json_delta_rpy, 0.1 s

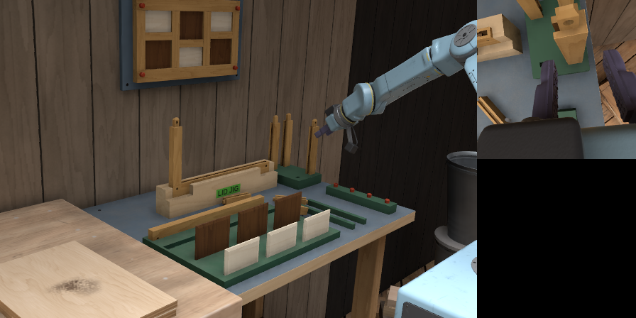R 737 -299 146, 76 1 -64, 1 -100 0, 40. Base. Camera -202 987 511, 67 -68 -28, -70 -71 5

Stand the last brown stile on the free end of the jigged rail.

{"arm": {"position": {"x": 3.8, "y": -0.3, "z": -2.0}}}
